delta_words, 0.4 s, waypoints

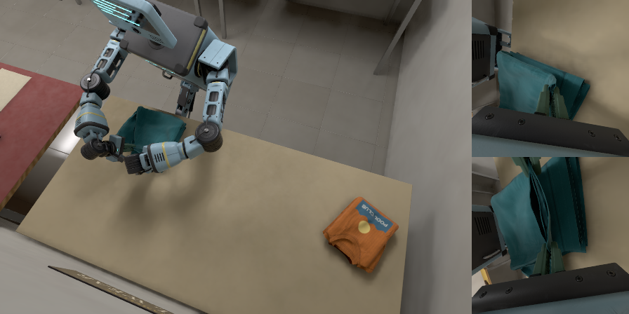R -519 1161 648, 41 78 47, -26 59 -76, 5. L -387 1160 601, 17 80 57, -27 60 -76, 6. Base. Camera 1239, -3 89 45, 100 3 0

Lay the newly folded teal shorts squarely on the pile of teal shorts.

R left 1 down 9 near 5 tipnear 1 close 5 L left 2 down 8 near 6 tipnear 1 close 1 B500500500
